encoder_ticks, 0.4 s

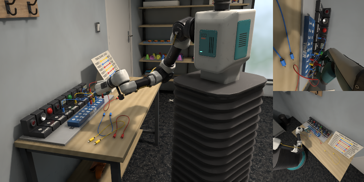R joints -12 35 109 -23 -82 16, 329 -535 852, -32 -71 -63, 93 -36 -6, 1, tips 18 36 106, 19 57 107, 7 45 63, -10 43 56, -22 42 51. Torso joints 336. Base. Camera 857 575 1307, -54 -77 -34, -81 58 -3
1913,2451,3294,1786,1111,2233,1,18,36,106,19,57,107,7,45,63,-10,43,56,-22,42,51,336,0,0,2048

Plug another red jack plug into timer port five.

1961,2479,3122,1703,1365,2192,0,20,54,95,22,40,97,7,45,63,-10,43,56,-21,41,51,336,0,0,2048
